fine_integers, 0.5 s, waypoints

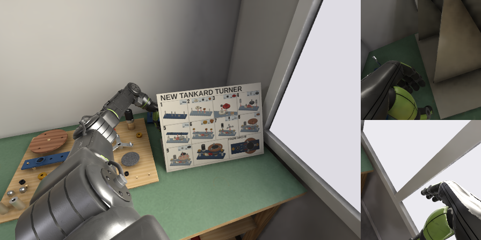R 405 -209 372, 0 0 -100, 98 18 0, 96, tips 15 -12 123, 21 106 124, 4 106 125, -13 107 122, -28 104 102. L 405 600 49, -2 -35 -93, -94 33 -11, 38, tips 15 -20 124, 21 -73 125, 4 -73 125, -13 -74 122, -27 -76 109. Base. Head 52 38. Camera 76 70 581, 48 62 -62, 79 -62 0
40475,-20883,37187,20098,24143,-92,9600,1494,-1203,12306,2112,10565,12424,394,10633,12532,-1255,10668,12163,-2815,10436,10223,40512,60005,4894,16468,-23744,4185,3814,1454,-2016,12445,2142,-7316,12521,386,-7345,12547,-1274,-7402,12192,-2738,-7570,10933,0,0,0,9082,6628

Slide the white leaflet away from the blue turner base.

40380,-20855,37224,20098,24143,-89,9600,1492,-1200,12307,2112,10562,12425,393,10631,12533,-1256,10666,12164,-2816,10434,10224,41049,58824,4032,16151,-23266,3966,3768,1467,-2013,12447,2137,-7299,12595,389,-7352,12544,-1271,-7409,12189,-2726,-7569,10934,1,1,-2,9067,6629
